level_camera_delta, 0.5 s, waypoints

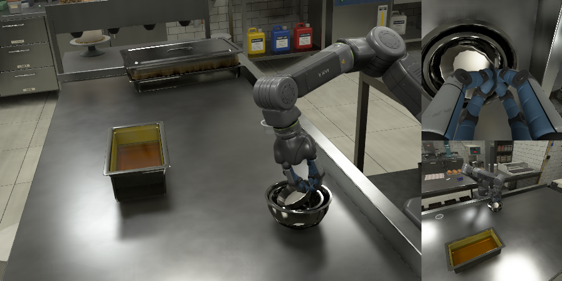R 188 593 988, 29 96 2, 72 -21 -66, 7, tips 0 -9 147, 9 3 146, -1 14 145, -6 0 145. Camera 684, -3 42 91, 100 7 0

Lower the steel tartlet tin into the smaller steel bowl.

R498529501500500500493t500499500i501500500m500501500r499500500
